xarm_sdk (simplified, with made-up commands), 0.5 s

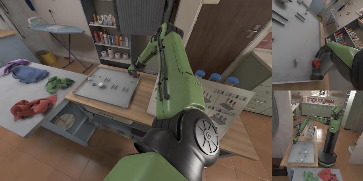R 553 -542 28, 0 -25 -97, 100 2 0, 42, tips 15 18 124, 24 75 125, 6 76 125, -10 40 66. Base. Head -49 48. Camera 102 -59 562, 44 -50 -75, -75 -66 0
arm.set_servo_cartesian([553.1, -542.3, 27.8, -179.8, 14.7, 91.3])
arm.set_gripper_position(373)
arm.move_thumb(15.0, 18.5, 124.3)
arm.move_index(23.6, 75.3, 125.3)
arm.move_middle(6.1, 75.8, 124.9)
arm.move_ring(-9.8, 40.2, 66.0)
base.move(0.0, 0.0, 0.0)
head.move(-48.7, 48.4)

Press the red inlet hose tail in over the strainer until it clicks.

arm.set_servo_cartesian([552.7, -542.8, 28.0, -179.9, 14.8, 91.5])
arm.set_gripper_position(175)
arm.move_thumb(15.0, 30.5, 124.3)
arm.move_index(23.6, 62.9, 125.3)
arm.move_middle(6.1, 64.4, 124.9)
arm.move_ring(-9.1, 40.2, 66.1)
